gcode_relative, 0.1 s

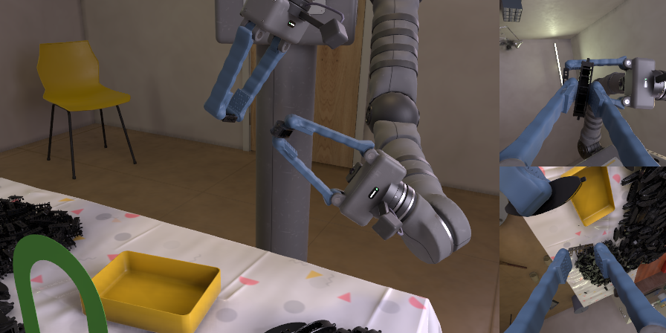R 563 -37 278, 8 -49 -87, 88 -37 29, 32. L 576 49 247, 3 -84 54, -14 53 83, 14. Camera 1203 93 436, -92 -14 -35, -15 99 0

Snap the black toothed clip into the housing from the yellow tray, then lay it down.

T1 G91 G1 X1.4 Y10.4 Z-0.9 A-0.6 B0.4 C1.4 S26.5
T2 G91 G1 X0.0 Y0.0 Z0.0 A0.0 B0.0 C0.0 S0.0
